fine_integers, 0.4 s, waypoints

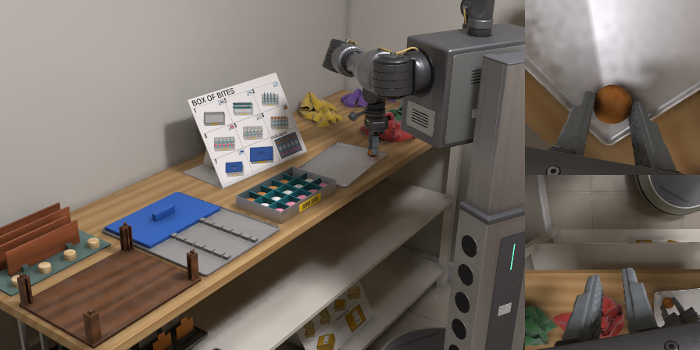R 381 -280 317, 1 0 -100, -62 78 0, 20. L 526 -19 29, 0 0 -100, 94 -35 0, 33. Camera -1438 1388 991, 82 -41 -41, -45 -89 -1
38091,-27977,31692,-10336,29591,23,1992,52611,-1860,2910,25842,17852,-3,3345

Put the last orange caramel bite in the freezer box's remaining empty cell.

38092,-27950,31696,-10337,29591,22,1992,52584,-1517,5789,25837,17845,9,3098
